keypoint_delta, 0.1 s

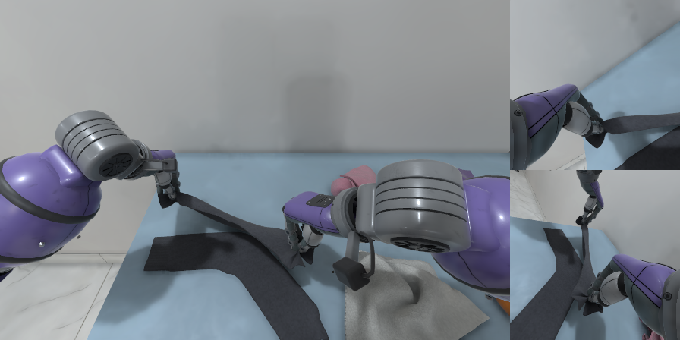R 79 354 202, 1 100 -1, -59 2 81, 0, tips 14 42 125, 22 50 125, 4 51 126, -13 47 121. L -187 355 334, 0 100 0, 2 0 -100, 0, tips 17 -39 126, 22 -53 126, 8 -47 126, -12 -47 122. Base. Head 0 41. Camera 1278, 0 66 75, 100 0 0

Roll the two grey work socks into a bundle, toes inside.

R500500503t506533482i497482491m501489494r500500500 L500500503t503463481i497522490m497510494r500500500 B498500500
